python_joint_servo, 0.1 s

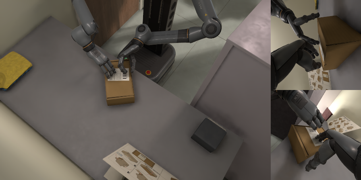R joints 61 32 -69 84 93 -43 -31, 572 86 87, -2 15 -99, 14 98 15, 96, tips 17 -14 122, 29 106 123, 6 107 125, -18 107 121. L joints 18 58 -66 117 -41 -68 43, 527 206 108, 63 61 -48, -76 62 -20, 24, tips 17 -26 123, 25 -67 125, 6 -67 125, -14 -67 121. Torso joints 651. Base. Camera 1022 601 1146, -37 -26 -89, -59 81 1
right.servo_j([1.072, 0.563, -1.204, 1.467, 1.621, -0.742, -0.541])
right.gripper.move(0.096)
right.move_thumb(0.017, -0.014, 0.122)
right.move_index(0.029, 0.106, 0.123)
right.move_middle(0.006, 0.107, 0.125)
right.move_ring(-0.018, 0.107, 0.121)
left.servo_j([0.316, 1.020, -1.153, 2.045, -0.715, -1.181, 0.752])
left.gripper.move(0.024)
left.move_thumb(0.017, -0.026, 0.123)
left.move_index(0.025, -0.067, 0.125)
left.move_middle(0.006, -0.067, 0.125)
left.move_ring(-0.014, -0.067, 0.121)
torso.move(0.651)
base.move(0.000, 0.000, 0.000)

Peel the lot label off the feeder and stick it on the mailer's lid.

right.servo_j([1.100, 0.574, -1.219, 1.477, 1.629, -0.759, -0.512])
right.move_thumb(0.017, -0.013, 0.122)
right.move_index(0.029, 0.105, 0.123)
right.move_middle(0.006, 0.098, 0.127)
left.servo_j([0.308, 1.052, -1.085, 2.156, -0.571, -1.219, 0.722])
left.move_index(0.025, -0.066, 0.125)
left.move_middle(0.006, -0.066, 0.125)
torso.move(0.652)
